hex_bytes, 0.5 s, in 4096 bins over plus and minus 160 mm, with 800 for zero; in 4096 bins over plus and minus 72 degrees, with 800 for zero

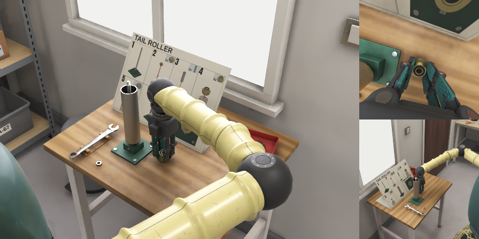R -46 926 1007, 0 100 -1, 81 -1 -59, 29. Camera 962, 0 62 78, 100 -1 0

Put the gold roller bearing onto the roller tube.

7F57F546B800800800FFF
